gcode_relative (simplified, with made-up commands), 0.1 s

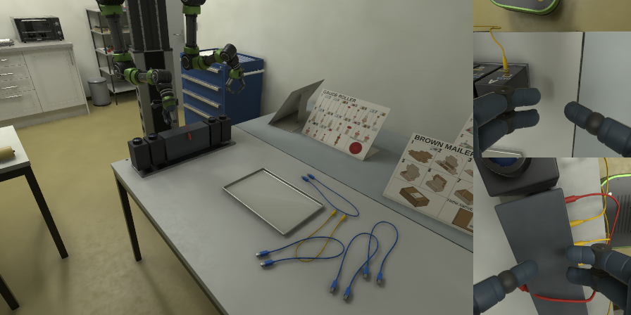R 502 -101 897, 0 0 -100, -100 -1 0, 25, tips 0 -21 129, 12 20 131, -12 20 130. L 367 342 961, 8 -14 -99, -6 99 -14, 22, tips 0 20 130, 12 -19 131, -12 -19 130. Base. Camera 1759 -466 1479, -74 44 -51, 50 87 3

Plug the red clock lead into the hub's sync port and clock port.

T1 G91 G1 X1.1 Y14.5 Z1.5 A0.6 B0.1 C0.7 S20.1
T1 M100 (thumb) 0.0 1.5 -1.1
T1 M100 (index) 0.0 -1.3 -1.1
T1 M100 (middle) 0.0 -1.2 -1.1
